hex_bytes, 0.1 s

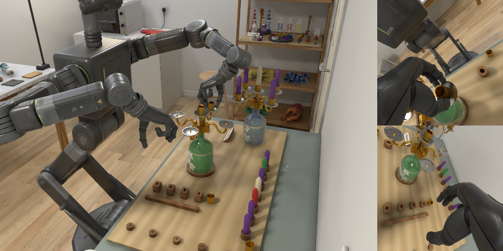R -105 517 858, 0 100 0, 87 1 49, 64, tips 15 7 125, 24 86 126, 6 86 126, -10 41 66, -21 39 60. L 80 545 1189, -1 100 -5, 94 0 -33, 29, tips 13 -22 124, 23 -66 126, 6 -64 125, -10 -43 56, -22 -42 51. Base. Camera 1571, -1 48 88, 100 2 0

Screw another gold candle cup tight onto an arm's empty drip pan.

8008008008008008005378008008008008008008008008008008008008008008007FC7FA8038058045779528037F4800800800800800800800800802816800802814800800800
